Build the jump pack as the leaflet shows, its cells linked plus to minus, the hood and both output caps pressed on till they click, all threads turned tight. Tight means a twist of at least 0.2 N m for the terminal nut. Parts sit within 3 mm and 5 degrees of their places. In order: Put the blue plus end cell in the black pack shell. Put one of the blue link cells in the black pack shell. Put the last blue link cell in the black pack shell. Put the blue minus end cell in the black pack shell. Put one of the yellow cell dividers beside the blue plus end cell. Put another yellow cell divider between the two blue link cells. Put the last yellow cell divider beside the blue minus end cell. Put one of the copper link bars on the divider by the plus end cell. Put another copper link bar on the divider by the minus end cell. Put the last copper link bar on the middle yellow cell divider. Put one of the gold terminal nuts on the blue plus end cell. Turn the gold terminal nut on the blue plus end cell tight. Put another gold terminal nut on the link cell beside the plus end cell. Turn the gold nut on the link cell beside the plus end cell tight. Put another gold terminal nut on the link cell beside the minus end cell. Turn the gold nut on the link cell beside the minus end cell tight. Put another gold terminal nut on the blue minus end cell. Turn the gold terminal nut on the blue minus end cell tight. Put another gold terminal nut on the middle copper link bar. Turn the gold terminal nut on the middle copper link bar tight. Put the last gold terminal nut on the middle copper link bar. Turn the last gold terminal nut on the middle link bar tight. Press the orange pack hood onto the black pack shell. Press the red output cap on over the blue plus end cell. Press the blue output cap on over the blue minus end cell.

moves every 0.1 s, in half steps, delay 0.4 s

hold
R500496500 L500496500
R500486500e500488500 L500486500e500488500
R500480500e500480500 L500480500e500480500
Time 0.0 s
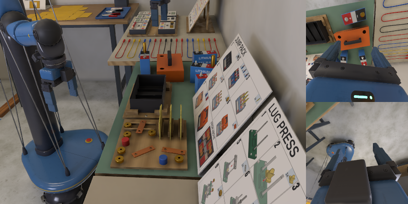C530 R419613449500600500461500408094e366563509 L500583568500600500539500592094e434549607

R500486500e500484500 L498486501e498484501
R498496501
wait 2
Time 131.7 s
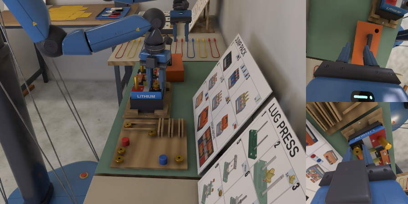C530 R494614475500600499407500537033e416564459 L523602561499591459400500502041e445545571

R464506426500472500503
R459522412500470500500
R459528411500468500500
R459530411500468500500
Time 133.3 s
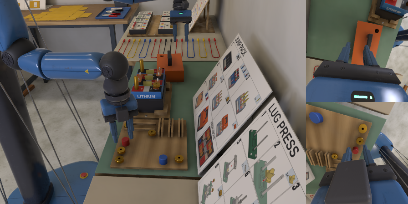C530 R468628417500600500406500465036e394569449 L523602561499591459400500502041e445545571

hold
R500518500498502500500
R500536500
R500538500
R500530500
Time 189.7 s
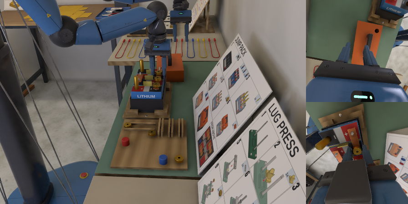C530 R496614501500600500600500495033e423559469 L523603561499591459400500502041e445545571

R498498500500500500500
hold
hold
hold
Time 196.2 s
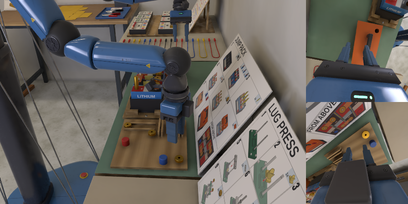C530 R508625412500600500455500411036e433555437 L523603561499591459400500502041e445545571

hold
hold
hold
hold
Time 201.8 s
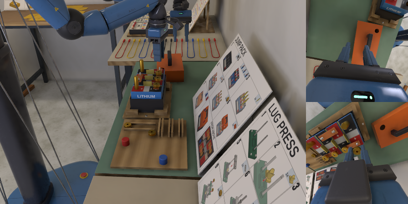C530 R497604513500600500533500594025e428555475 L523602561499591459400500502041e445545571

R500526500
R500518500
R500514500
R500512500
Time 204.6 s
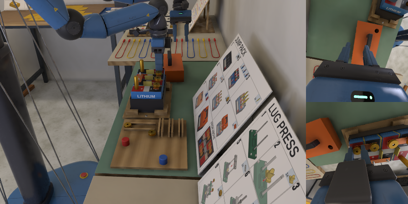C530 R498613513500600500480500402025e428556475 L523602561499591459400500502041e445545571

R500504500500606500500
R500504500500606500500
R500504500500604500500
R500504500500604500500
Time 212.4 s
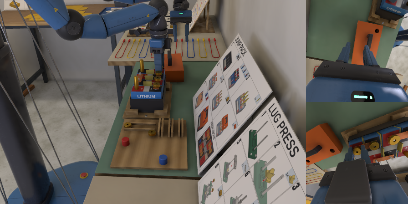C530 R498614513500600500466500406025e427556475 L523603561499591459400500502041e445545571

R498496500500606500500
R498496500500608500500
R498496500500608500500
R498496500500608500500
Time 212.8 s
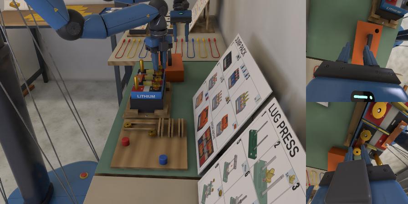C530 R498614513500600500413500451025e427556475 L523603561499591459400500502041e445545571

R498496500500600500510
R498496500500562500508
R498496500500522500500
hold
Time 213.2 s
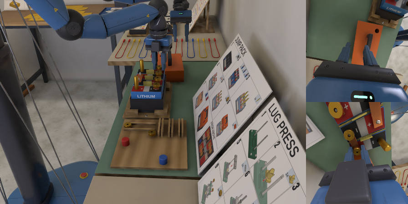C530 R498614513500600500408500539025e427556475 L523603561499591459400500502041e445545571

R500500500500492500500
R500500500500454500500
R500500500500414500500
R500500498500396500500
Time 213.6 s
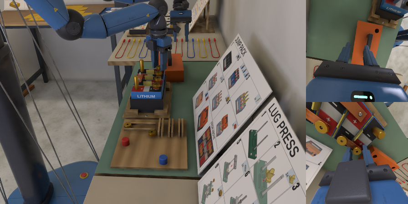C530 R497613513500600500430500571035e427556475 L523603561499591459400500502041e445545571

R498500498500394500500
R498500500500394500500
R500500500500394500500
R500498500500394500500
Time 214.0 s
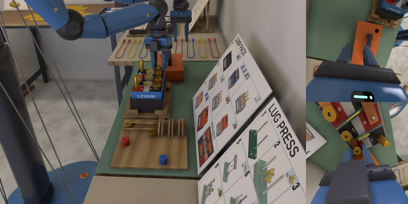C530 R498613513500600500410500543033e427556475 L523603561499591459400500502041e445545571

R500498500500392500500
R500500500500392500500
R500500500500394500500
R500500500500394500500
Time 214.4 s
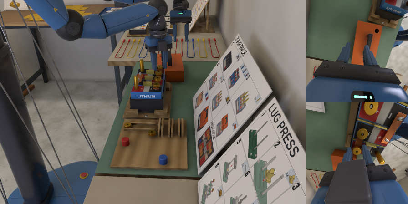C530 R497614513500600500406500465033e427556475 L523602561499591459400500502041e445545571

R498500500500392500500
R498498500500392500500
R500498500500394500500
R500500500500394500500
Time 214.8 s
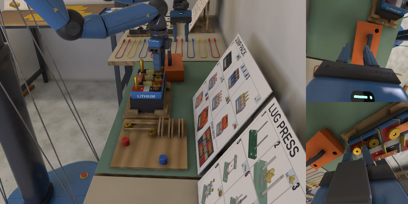C530 R498614513500600500461500408033e427556475 L523603561499591459400500502041e445545571

R500500498500394500500
R500498498500394500500
R500498500500394500500
R500500500500392498500
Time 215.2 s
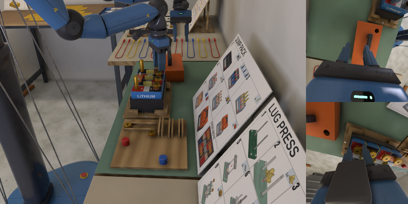C530 R497613513500600500549500413033e427556475 L523603561499591459400500502041e445545571

R498500500500392498500
R498500500500394500500
R500498500500394500500
R500498500500394500500
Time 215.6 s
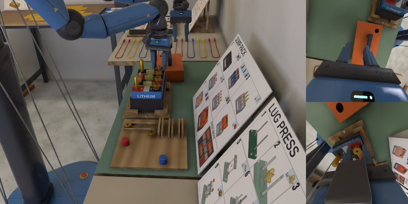C530 R497613513499600500594501466033e427556475 L523603561499591459400500502041e445545571

R500500500500394500500
R500500500500392500500
R500500500500392500500
R500498500500394500500
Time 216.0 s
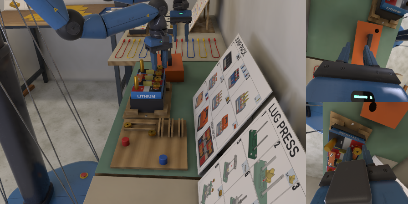C530 R497613513500600500584500554033e427556475 L523603561499591459400500502041e445545571

R500498500500400500480
R500500500500434500500
R498500500500472500500
hold
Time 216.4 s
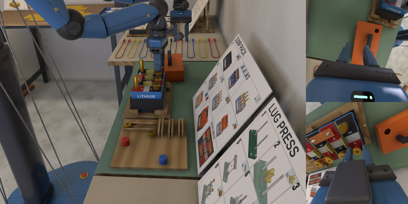C530 R497614513499600500518500598033e428556475 L523603561499591459400500502041e445545571

hold
hold
hold
R498500500502546500500
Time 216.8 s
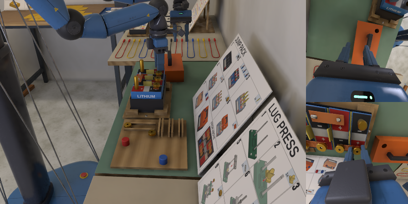C530 R498614513500600499478500597025e428556475 L523603561499591459400500502041e445545571

R498500500500590500500
R498500500500606500500
R498500500500608500500
R498500500500608500500
R498500500500606500500
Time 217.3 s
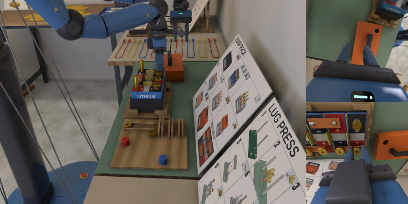C530 R498614513500600500501500600025e427556475 L523603561499591459400500502041e445545571

R498500500500606500500
R498500500500608500500
R498500500500608500500
R498500498500608500500
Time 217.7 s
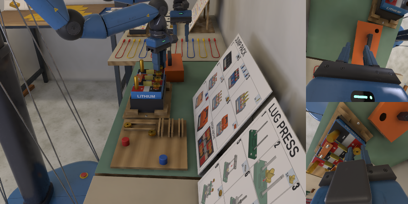C530 R498614513500600500574500568025e427556475 L523603561499591459400500502041e445545571

R498500498500608500500
R498500500500608500500
R498500500500608500500
R498500500500608500500
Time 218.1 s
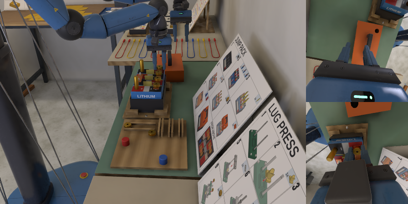C530 R498614513500600500600500493025e427556475 L523603561499591459400500502041e445545571

R498500500500606500500
R498500500500606500500
R498500500500608500500
R498500500500608500500
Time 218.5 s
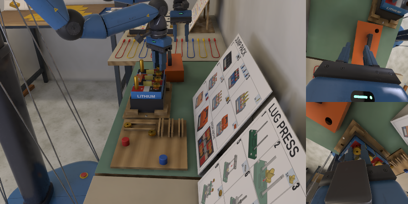C530 R498614513500600500563500422025e427556475 L523603561499591459400500502041e445545571

R498500500500608500500
R498500500500608500500
R498500500500608500500
R498500500500608500500
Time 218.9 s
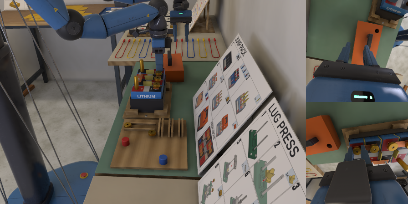C530 R498614513500600500486500401025e427556475 L523603561499591459400500502041e445545571

R498500500500608500500
R498500500500606500500
R498500500500606500500
R498500500500608500500
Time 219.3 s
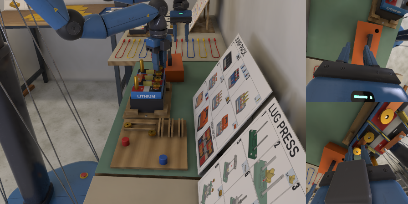C530 R498614513500600500418500442025e427556475 L523603561499591459400500502041e445545571

R498500500500608500500
R498500500500600500510
R498500500500562500508
R498500500500522500500
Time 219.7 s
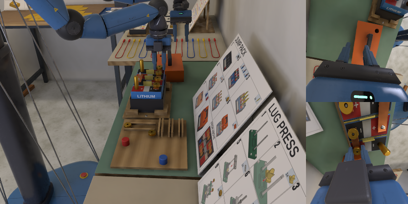C530 R498614513500600500400500510025e427556475 L523603561499591459400500502041e445545571

hold
R500498500500492500500
R502498500500456500500
R502498500500420500500
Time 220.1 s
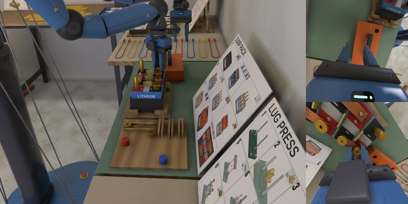C530 R497614513500600500429500570029e427556475 L523603561499591459400500502041e445545571

R500498500500402500500
R500500500500400500500
R500500500500400500500
R500498500500398500500
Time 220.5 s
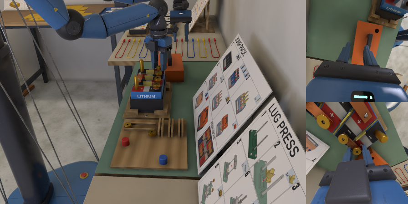C530 R497614513500600500415500553033e427556475 L523602561499591459400500502041e445545571

R498498500500398500500
R498500498500400500500
R500500498500400500500
R500500500500400502500
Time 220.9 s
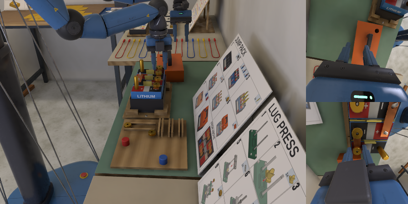C530 R498614513500600500402500480033e427556475 L523603561499591459400500502041e445545571

R500500500500398502500
R500498500500398500500
R500498500500400500500
R498500500500400500500
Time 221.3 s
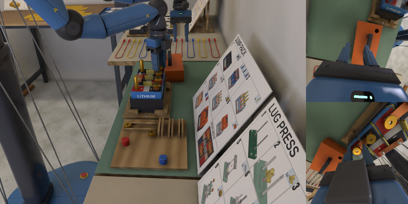C530 R497614513500600500443500418033e427556475 L523603561499591459400500502041e445545571

R500500500500400500500
R500500500500400500500
R500498500500398500500
R498500500500398500500
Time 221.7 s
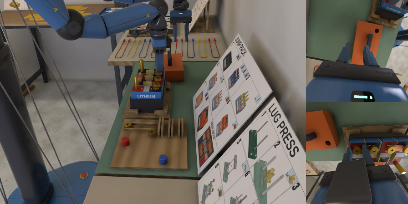C530 R497614513500600500507500400033e427556475 L523603561499591459400500502041e445545571

R500500500500400500500
R500500500500400500500
R500498500500400500500
R498498500500406500480
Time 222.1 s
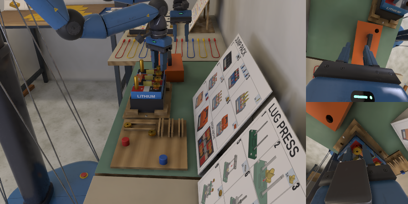C530 R497614513500600500574500433033e427556475 L523603561499591459400500502041e445545571

R500500500500438500500
R500500498500474500500
R500498498500492500500
hold
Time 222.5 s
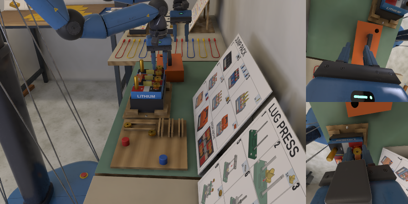C530 R497614513500600500599500512033e427556475 L523603561499591459400500502041e445545571

R498500500
hold
hold
hold
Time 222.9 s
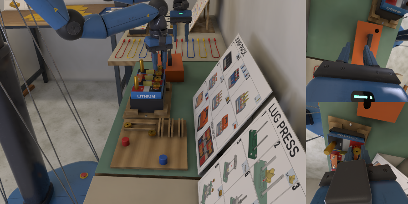C530 R498614513500600500595500532026e427556475 L523603561499591459400500502041e445545571

R498500500500546500500
R498500500500592500500
R498500500500606500500
R500500500500608500500
R500500500500608500500
R500500500500608500500
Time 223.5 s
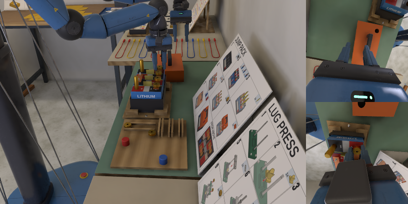C530 R497614513500600500598500519025e427556475 L523603561499591459400500502041e445545571

R500500500500608500500
R500500500500608500500
R500500500500606500500
R500500500500608500500
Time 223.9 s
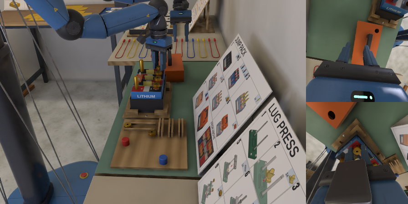C530 R497614513500600500575500434025e427556475 L523602561499591459400500502041e445545571

R500500500500608500500
R500500500500608500500
R500500500500608500500
R500500500500608500500
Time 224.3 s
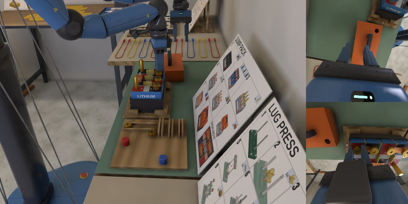C530 R497614513500600500503500400025e427556475 L523602561499591459400500502041e445545571

R500500500500608500500
R500500500500604500500
R500500500500586500500
R500500500500564500500
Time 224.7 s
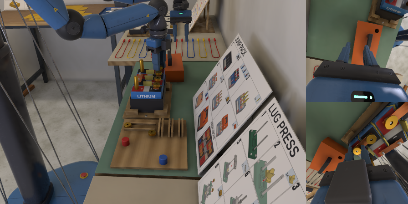C530 R497614513500600500429500430025e427556475 L523602561499591459400500502041e445545571

R500500500500542500500
R500500500500526500500
R500500500500514500500
hold
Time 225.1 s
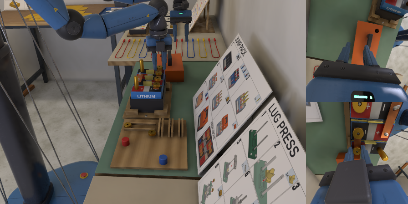C530 R497614513500600500400500491025e427556475 L523602561499591459400500502041e445545571

hold
hold
hold
hold
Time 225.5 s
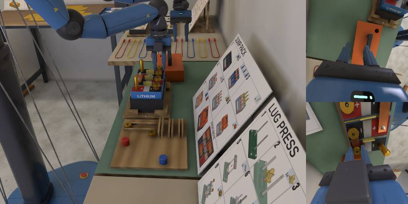C530 R497614513500600500400500508025e427556475 L523602561499591459400500502041e445545571

hold
hold
R500502498500516500500
R500502498500528500500
R498502500500522500500
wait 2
R500500500500502500510
R500500500500502500508
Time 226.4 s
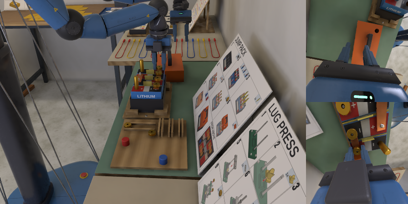C530 R497614513500600500402500517025e427556475 L523602561499591459400500502041e445545571

hold
hold
R500498500
hold
